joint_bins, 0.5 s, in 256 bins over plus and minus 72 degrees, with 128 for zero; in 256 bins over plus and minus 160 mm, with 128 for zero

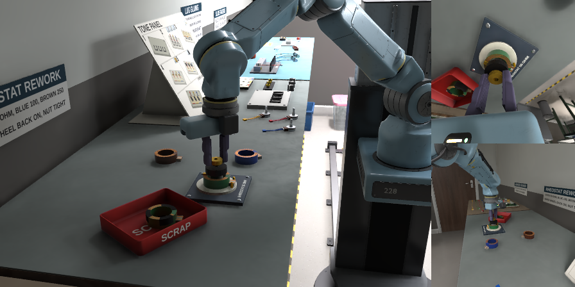R joints 62 44 31 76 -45 78 -91, 484 -426 70, 0 -1 -100, -64 77 -1, 24. Torso joints 429. Camera 1278 -253 405, -91 -21 -35, -22 98 -2

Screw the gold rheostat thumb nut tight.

114 126 105 124 147 126 221 57 128
